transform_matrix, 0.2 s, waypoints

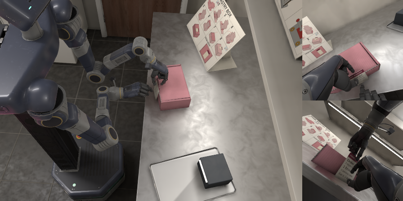R 433 107 40, 83 2 -56, 56 1 83, 9, tips 15 30 125, 15 64 125, 7 43 74, -10 40 66, -21 39 60. L 484 115 106, -11 -22 -97, -99 -7 13, 11, tips 15 -28 125, 15 -65 125, 6 -44 74, -10 -40 66, -22 -39 59. Base. Camera 373 -672 1130, 5 55 -83, 100 -6 2
right matrix: -0.019 0.563 0.826 0.433 1.000 0.011 0.015 0.107 -0.001 0.826 -0.563 0.040; gripper: 0.009; thumb: 0.015 0.030 0.125; index: 0.015 0.064 0.125; middle: 0.007 0.043 0.074; ring: -0.010 0.040 0.066; little: -0.021 0.039 0.060
left matrix: 0.095 -0.990 -0.108 0.484 -0.974 -0.070 -0.217 0.115 0.207 0.126 -0.970 0.106; gripper: 0.011; thumb: 0.015 -0.028 0.125; index: 0.015 -0.065 0.125; middle: 0.006 -0.044 0.074; ring: -0.010 -0.040 0.066; little: -0.022 -0.039 0.059
base: 0.000 0.000 0.000

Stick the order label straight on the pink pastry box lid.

right thumb: 0.015 0.030 0.124; index: 0.015 0.064 0.126; middle: 0.006 0.043 0.074; ring: -0.010 0.041 0.066
left matrix: 0.095 -0.990 -0.107 0.484 -0.974 -0.070 -0.217 0.115 0.207 0.125 -0.970 0.107; thumb: 0.015 -0.031 0.125; index: 0.015 -0.063 0.125; middle: 0.006 -0.043 0.074; ring: -0.009 -0.040 0.065; little: -0.021 -0.039 0.059
